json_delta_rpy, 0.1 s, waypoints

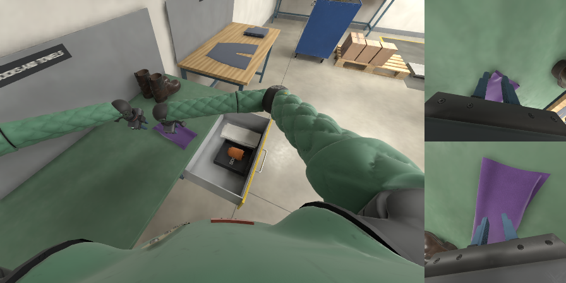R 718 132 265, 32 -9 -94, -92 21 -33, 28. L 775 315 265, 33 -15 -93, 92 -18 35, 28. Base. Head -8 54. Camera 138 -6 917, 57 -8 -81, -14 -99 0

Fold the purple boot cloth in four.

{"right": {"position": {"x": 97.2, "y": 40.0, "z": 15.7}, "rotation": {"roll": 6.6, "pitch": 12.2, "yaw": 32.1}}, "left": {"position": {"x": 9.8, "y": -1.0, "z": 9.9}, "rotation": {"roll": 1.8, "pitch": 13.8, "yaw": 30.3}}, "base": {"forward": 0.0, "left": 0.1, "turn_left": 0.0}, "head": {"pan": -0.9, "tilt": 0.1}}
